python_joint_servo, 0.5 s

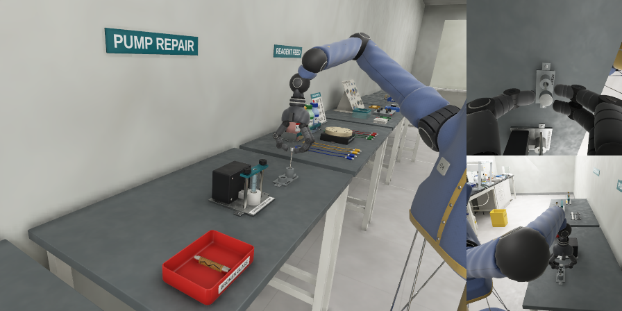R joints 146 55 -132 129 -69 28 7, 578 -312 927, 3 13 -99, -88 47 3, 30, tips 0 -27 158, 15 26 160, -15 26 160. Torso joints 465. Camera 715 891 1289, 7 -95 -31, -99 -9 4
arm.servo_j([2.554, 0.963, -2.311, 2.252, -1.205, 0.485, 0.124])
arm.gripper.move(0.030)
arm.move_thumb(0.000, -0.027, 0.158)
arm.move_index(0.015, 0.026, 0.160)
arm.move_middle(-0.015, 0.026, 0.160)
torso.move(0.465)

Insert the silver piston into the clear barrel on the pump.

arm.servo_j([2.554, 0.962, -2.310, 2.253, -1.205, 0.485, 0.125])
arm.gripper.move(0.016)
arm.move_thumb(0.000, -0.020, 0.158)
arm.move_index(0.015, 0.016, 0.160)
arm.move_middle(-0.015, 0.017, 0.160)
